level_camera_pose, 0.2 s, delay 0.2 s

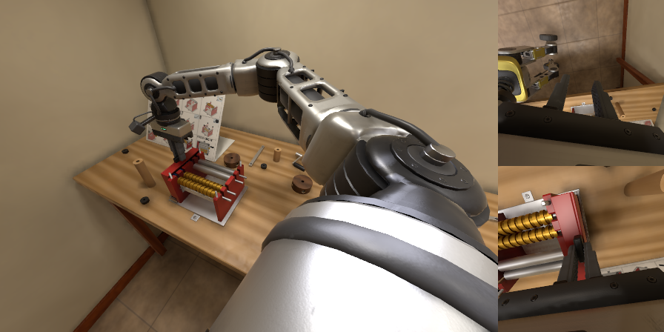R -227 339 426, -2 100 -4, -90 0 43, 11. L -385 56 -59, 0 100 0, -67 0 74, 37. Base. Head -52 42. Camera 1322, 0 67 74, 100 0 0
R443585356498600496410500543011 L404514235500600500433500574037 B500500500 E500500

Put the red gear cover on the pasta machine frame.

R443587356498600496410500543000
